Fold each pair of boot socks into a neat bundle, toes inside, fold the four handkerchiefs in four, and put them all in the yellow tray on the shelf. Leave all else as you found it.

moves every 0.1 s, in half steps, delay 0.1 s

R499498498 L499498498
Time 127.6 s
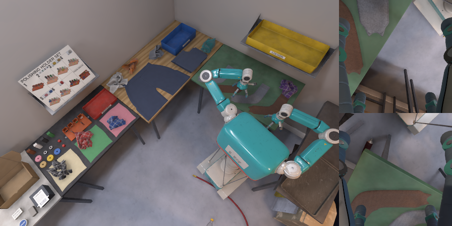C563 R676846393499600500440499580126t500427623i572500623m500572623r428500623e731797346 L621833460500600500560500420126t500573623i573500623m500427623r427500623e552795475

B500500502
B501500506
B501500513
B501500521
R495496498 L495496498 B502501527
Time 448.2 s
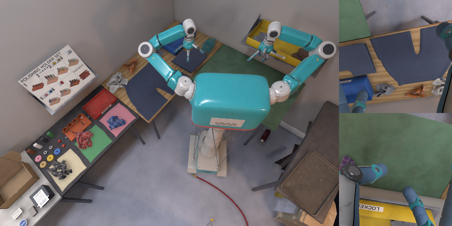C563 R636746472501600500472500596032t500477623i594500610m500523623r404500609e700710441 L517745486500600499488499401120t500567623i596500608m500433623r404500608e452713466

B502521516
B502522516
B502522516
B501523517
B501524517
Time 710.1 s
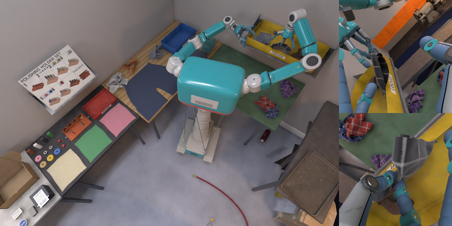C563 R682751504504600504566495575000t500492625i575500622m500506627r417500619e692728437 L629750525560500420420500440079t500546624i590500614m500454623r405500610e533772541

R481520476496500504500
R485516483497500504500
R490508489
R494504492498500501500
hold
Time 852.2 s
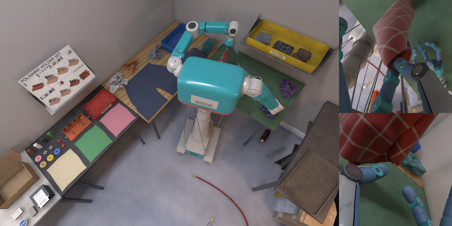C563 R626845522430514570571500571030t500478623i596500608m500522623r404500608e674820415 L599788531500600500549500587000t500507625i575500622m500499626r417500619e528744544

hold
hold
hold
hold
hold
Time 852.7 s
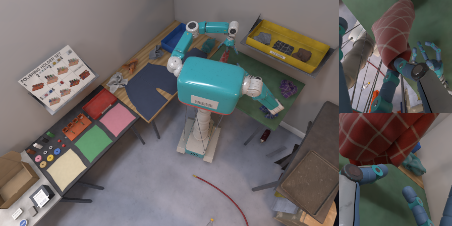C563 R626845522430514570571500571030t500478623i596500608m500522623r404500608e674820415 L599788531500600500549500587000t500507625i575500622m500499626r417500619e528744544

hold
hold
hold
hold
hold
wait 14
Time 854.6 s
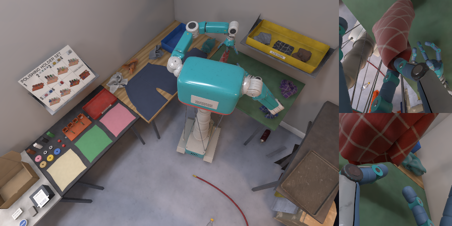C563 R626845522430514570571500571030t500478623i596500608m500522623r404500608e674820415 L599788531500600500549500587000t500507625i575500622m500499626r417500619e528744544

hold
hold
hold
hold
hold
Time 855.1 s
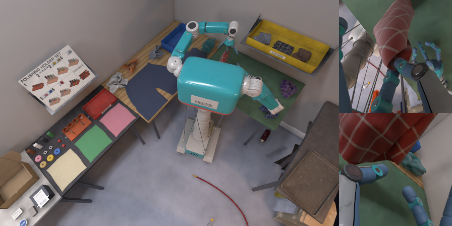C563 R626845522430514570571500571030t500478623i596500608m500522623r404500608e674820415 L599788531500600500549500587000t500507625i575500622m500499626r417500619e528744544

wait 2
L499496498500502500500
hold
R499496498500498500500 L499496498500504500500
hold
R499498498 L499496498500504500500
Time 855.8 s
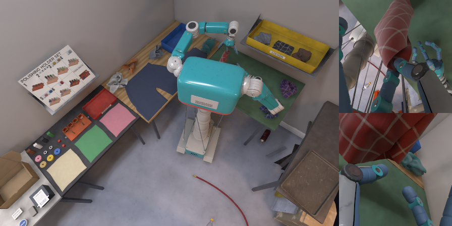C563 R626844522430514570571500571030t500478623i596500608m500522623r404500608e674820415 L598788531500600500550500586000t500507625i575500622m500499626r417500619e528744544

R499500498501498502500 L501496497500506500500
L501496497500508500500
R498498496500498500500 L499496498500510500500
R498498496500496500500 L499496498500512500500
R498498496 L499496498500512500500
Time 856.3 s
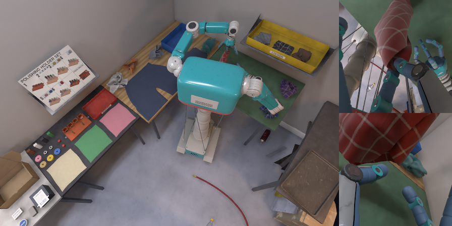C563 R626845522429513569570500572030t500478623i596500608m500522623r404500608e674820415 L599788531500600500555500584000t500507625i575500622m500499626r417500619e528744544

R498500496503496501500 L499496498500514500500
R500500496503496501500 L499496498501514502500
R500500496501496502500 L499496498501516502500
R498500496501496502500 L499494498500518500500
R497500495501494502500 L500494500500520500500
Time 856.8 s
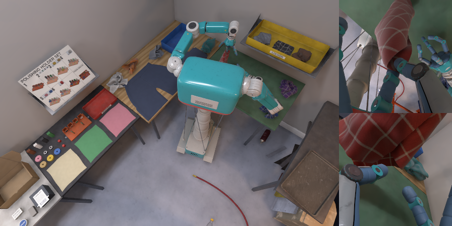C563 R626845521426512566567500574030t500478623i596500608m500522623r404500608e673821416 L599788531499600500566500575000t500507625i575500622m500499626r417500619e529744544

R497500495501494502500 L498494501500520500500
R498500496501494502500 L499494498500522500500
R498500496501494502500 L499494498500522500500
R497500495501494502500 L499494498500522500500
R497500495503494501500 L499494498500524500500
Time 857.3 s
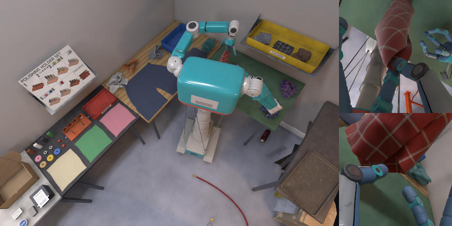C563 R625846520422510562562501578030t500478623i596500608m500522623r404500608e673822417 L599787531500600500580500561000t500507625i575500622m500499626r417500619e529744544

R497500495503492501500 L499494498500524500500
R500500496501492502500 L499494498500524500500
R500500496501494502500 L499494498500526500500
R497500495501494502500 L501494497500526500500
R497500495501494502500 L501494497500524500500
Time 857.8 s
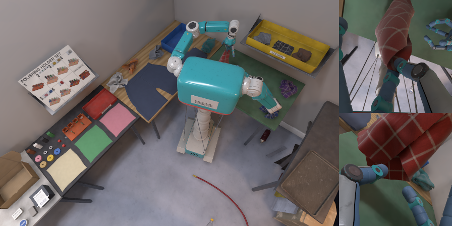C563 R625847519418508557557500582030t500478623i596500608m500522623r404500608e672822418 L598786531500600500591500541000t500507625i575500622m500499626r417500619e529744544

R497500495501492502500 L499494498500524500500
R497500495501492502500 L497494499500524500500
R497502495500494500500 L497494499500522500500
R497502495502494499500 L499494498500522500500
R498500496503494501500 L501494497500520500500
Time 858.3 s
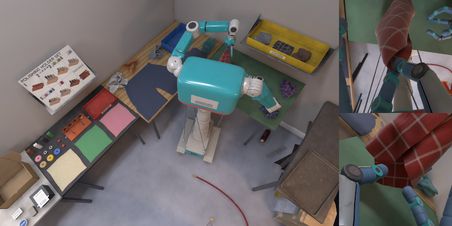C563 R624847518415507552552501585030t500478623i596500608m500522623r404500608e672823420 L598785531500600500598500520000t500507625i575500622m500499626r417500619e529743543

R498498496501494502500 L501494497500520500500
R500500496501496502500 L500494500500518500500
R497500495501496502500 L499494498500516500500
R497500495501496502500 L499494498500516500500
R498500496500496500500 L499496498500516500500
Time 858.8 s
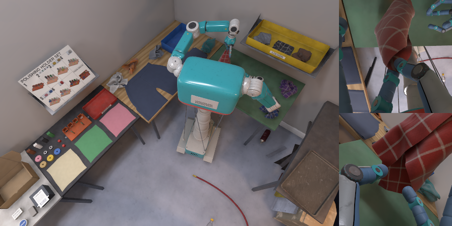C563 R624848517412505548548500588030t500478623i596500608m500522623r404500608e671823422 L599784531500600500600500502000t500507625i575500622m500499626r417500619e529743543

R498500496500496500500 L499496498500514500500
L499496498500510500500
R499498498501498502500 L499496498500510500500
R498498496 L499496498500508500500
R499498498500498500500 L499496498500506500500
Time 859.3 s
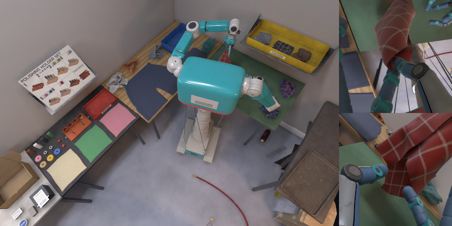C563 R624848516411504546546500589030t500478623i596500608m500522623r404500608e671823423 L599784531500600500599500490000t500507625i575500622m500499626r417500619e529743543

R499498498500498500500 L499496498500506500500
hold
R499498498502498499500 L499498498500504500500
hold
R499498498
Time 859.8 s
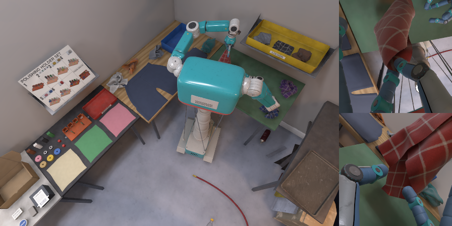C563 R623848516410504544544500590030t500478623i596500608m500522623r404500608e671823423 L599783531500600500599500485000t500507625i575500622m500499626r417500619e529743543

L499496498
hold
L499496498500502500500
hold
hold
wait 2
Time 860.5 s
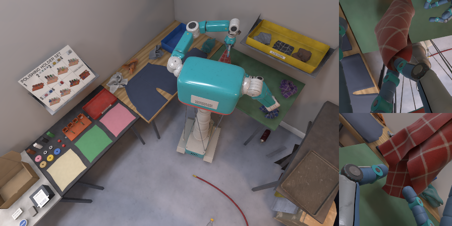C563 R623849516410504544544500590030t500478623i596500608m500522623r404500608e671823424 L599783531500600500599500484000t500507625i575500622m500499626r417500619e529743543

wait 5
R498500501501498502500t500498500m500502500
R496502502500498504500
R494506505501496506500
R491512509504494507500
R487516513505490511500
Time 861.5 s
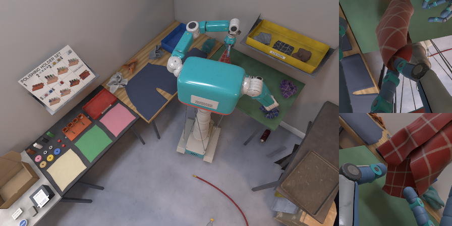C563 R623850517409501542542501591033t500477623i596500608m500523623r404500608e670824426 L599783531500600500599500484000t500507625i575500622m500499626r417500619e529743543

R486518516505488513500
R484516517505488515500
R482514518505488515500
R481510516505488515500
R481504516505490513500
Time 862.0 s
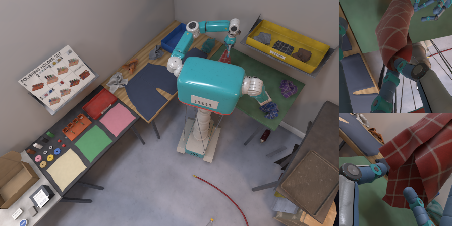C563 R618855521406486531532501595034t500476623i596500608m500524623r404500608e662828439 L599783531500600500599500484000t500507625i575500622m500499626r417500619e529743543

R479500515504494507500
R478498513
R476498510500498500500
R475496508
R472494507
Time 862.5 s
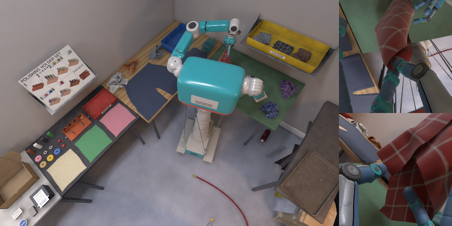C563 R613855525406480527527500596034t500476623i596500608m500524623r404500608e656829448 L599783531500600500599500484000t500507625i575500622m500499626r417500619e529743543

R471494505e496502502
R470492504e496502500
R472490503e495504498
R474490502e494504496
R478492500e496504496
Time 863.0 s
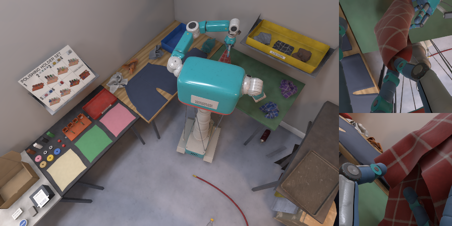C563 R605854527406481527527500596034t500476623i596500608m500524623r404500608e654830448 L599783531500600500599500484000t500507625i575500622m500499626r417500619e529743543

R484492499e496502497
R490494498
hold
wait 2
Rt500504500m500495500
hold
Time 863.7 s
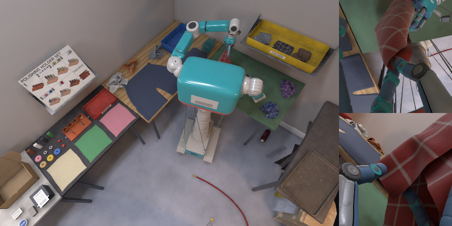C563 R602853527406481527527501596034t500476623i596500608m500524623r404500608e654830448 L599783531500600500599500484000t500507625i575500622m500499626r417500619e529743543

Rt500504500m500495500
Rt500504500m500495500
Rt500504500m500495500
Rt500504500m500495500
Rt500504501m500494500
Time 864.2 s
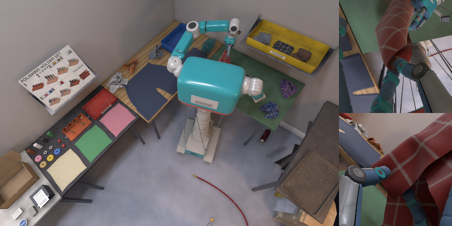C563 R602853527406481527527501596021t500483623i596500608m500517623r404500608e654830448 L599783531500600500599500484000t500507625i575500622m500499626r417500619e529743543

Rt500504501m500494500
Rt500505500m500494500
Rt500506499m500494499
Rt500506499m500494499
Rt500505500m500494500
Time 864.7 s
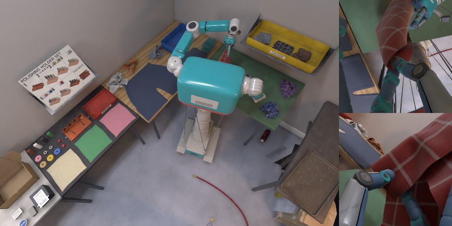C563 R602853527406481527527500596006t500490623i596500608m500509624r404500608e654830448 L599783531500600500599500484000t500507625i575500622m500499626r417500619e529743543

Rt500504500m500494501
Rt500505500m500493502
Rt500507499m500492500
Rt500508498
Rt500506497m500489496
